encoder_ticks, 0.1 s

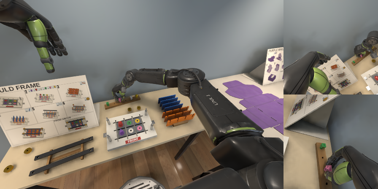R joints 89 18 -105 62 110 -41 -23, 616 -21 53, 1 -1 -100, 52 85 0, 12, tips 15 32 124, 24 58 125, 7 59 125, -10 40 60, -21 39 54. L joints 125 36 -77 100 90 -102 64, 443 128 424, 0 0 -100, -100 0 0, 96, tips 15 12 123, 21 -106 124, 4 -106 125, -13 -107 122, -28 -104 102. Torso joints 348. Base. Camera 103 -24 543, 70 -22 -68, -29 -96 0
3065,2250,850,2750,3303,1585,1786,12,15,32,124,24,58,125,7,59,125,-10,40,60,-21,39,54,3468,2457,1178,3182,3075,883,2772,96,15,12,123,21,-106,124,4,-106,125,-13,-107,122,-28,-104,102,348,0,0,2048

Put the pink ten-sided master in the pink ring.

3097,2295,851,2833,3287,1575,1815,0,16,41,122,23,54,124,6,55,123,-10,41,58,-21,40,52,3468,2457,1178,3183,3075,883,2772,96,15,12,123,21,-106,124,4,-106,125,-13,-107,122,-28,-104,102,348,0,0,2048
